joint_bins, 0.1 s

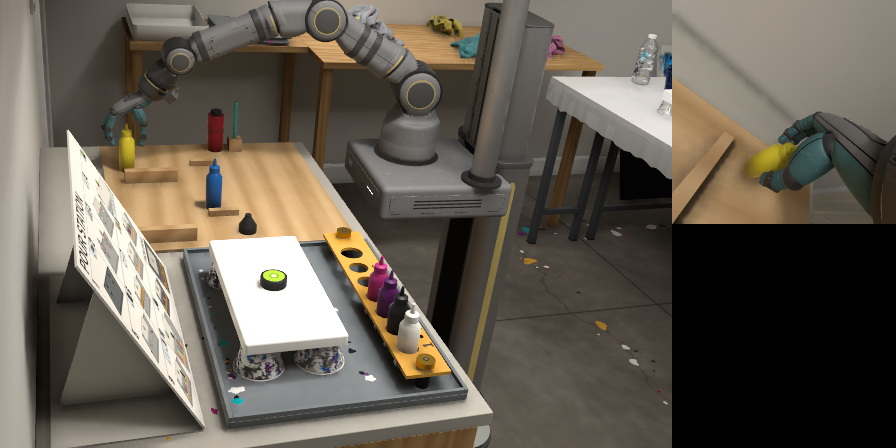R joints 8 50 7 63 -13 30 12, 687 -33 76, 0 0 -100, 99 -13 0, 45, tips 13 10 105, 17 68 106, 3 68 106. Torso joints 554. Base. Camera 734 1628 741, -27 -85 -45, -96 26 10

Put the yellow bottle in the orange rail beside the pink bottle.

128 128 128 128 128 128 128 135 129 130 128 128 126 128 128 126 128 128 128 128 128
